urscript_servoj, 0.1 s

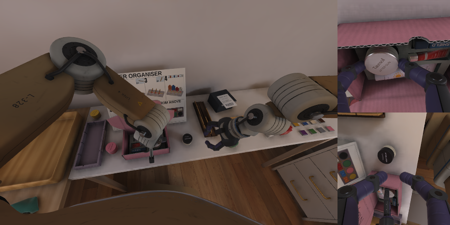R joints 93 34 -99 131 -64 -19 -10, 332 -124 160, 22 33 -92, -94 -18 -29, 18, tips 0 -18 146, 0 17 147. L joints 93 -6 -125 108 -70 -22 130, 335 114 56, 30 12 -94, -26 96 4, 46, tips 0 14 148, 0 -49 147. Torso joints 551. Base. Head 6 52. Camera 94 6 613, 61 6 -79, 10 -99 0
servoj([1.6234, 0.5932, -1.7309, 2.2915, -1.1245, -0.3278, -0.1763]) # right
rq_move(219) # right
set_thumb([0.000, -0.018, 0.146]) # right
set_index([0.000, 0.017, 0.147]) # right
servoj([1.6274, -0.1107, -2.1742, 1.8881, -1.2166, -0.3779, 2.2669]) # left
rq_move(161) # left
set_thumb([0.000, 0.014, 0.148]) # left
set_index([0.000, -0.049, 0.147]) # left
set_torso([0.551])
set_base([0.000, 0.000, 0.0000])
set_head([0.1036, 0.9061])

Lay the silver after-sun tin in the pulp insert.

rq_move(218) # right
servoj([1.6219, -0.1113, -2.1776, 1.8880, -1.2140, -0.3857, 2.2678]) # left
rq_move(191) # left
set_thumb([0.000, 0.005, 0.145]) # left
set_index([0.000, -0.036, 0.146]) # left
set_base([0.000, 0.000, -0.0001])
set_head([0.1010, 0.9061])
